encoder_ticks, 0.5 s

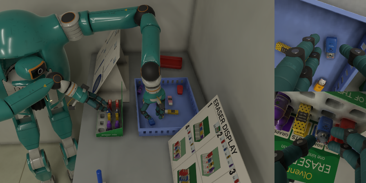R joints 79 10 -80 109 26 -60 -54, 309 263 75, 34 71 -61, -93 16 -33, 19, tips 0 -15 145, 12 24 147, -12 19 145. L joints 86 87 -89 98 -90 76 -68, 448 454 79, 3 17 -98, -14 -97 -18, 28, tips 0 38 144, 12 -9 155, -12 -5 155. Torso joints 485. Base. Camera 1104 35 862, -68 34 -65, 43 90 2
2946,2162,1140,3292,2339,1364,1439,19,0,-15,145,12,24,147,-12,19,145,3021,3035,1039,3162,1023,2914,1271,28,0,38,144,12,-9,155,-12,-5,155,485,0,0,2048

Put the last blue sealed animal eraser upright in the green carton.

2937,2162,1130,3288,2331,1368,1439,5,0,-9,142,12,23,147,-12,11,143,2976,3068,1036,3201,1023,2851,1238,28,0,38,144,12,-10,156,-12,-11,156,485,0,0,2048
